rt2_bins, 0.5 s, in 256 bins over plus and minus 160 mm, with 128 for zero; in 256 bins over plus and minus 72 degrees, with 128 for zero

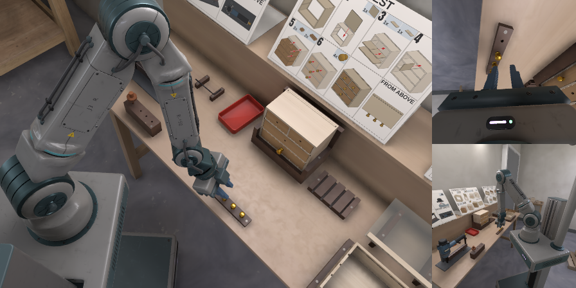R 184 -393 68, -5 -47 -88, 93 -33 12, 25. Base. Camera -240 -341 1030, 51 -2 -86, 4 -100 4

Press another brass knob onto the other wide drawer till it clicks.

0 126 130 122 128 136 134 198 128 128 128
